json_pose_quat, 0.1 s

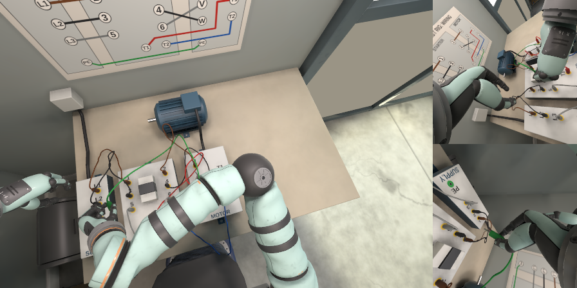R 419 146 228, 58 -18 -79, 29 96 0, 2, tips 15 29 104, 13 48 106, 5 38 53. L 462 215 295, 0 0 -100, -62 79 0, 10, tips 13 -23 104, 13 -55 106, 6 -37 62. Base. Camera 330 -73 781, 30 -14 -94, -27 -96 6
{"right": {"position": [0.419, 0.146, 0.228], "rotation": [0.319, 0.141, 0.936, -0.049], "gripper": 0.002, "thumb": [0.015, 0.029, 0.104], "index": [0.013, 0.048, 0.106], "middle": [0.005, 0.038, 0.053]}, "left": {"position": [0.462, 0.215, 0.295], "rotation": [0.001, 0.328, -0.945, 0.001], "gripper": 0.010, "thumb": [0.013, -0.023, 0.104], "index": [0.013, -0.055, 0.106], "middle": [0.006, -0.037, 0.062]}, "base": [0.000, 0.000, 0.000]}

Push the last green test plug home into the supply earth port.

{"right": {"position": [0.387, 0.183, 0.219], "rotation": [0.362, 0.057, 0.930, -0.020], "gripper": 0.000, "thumb": [0.015, 0.048, 0.096], "index": [0.018, 0.027, 0.096], "middle": [0.005, 0.038, 0.052]}, "left": {"index": [0.013, -0.055, 0.105]}}
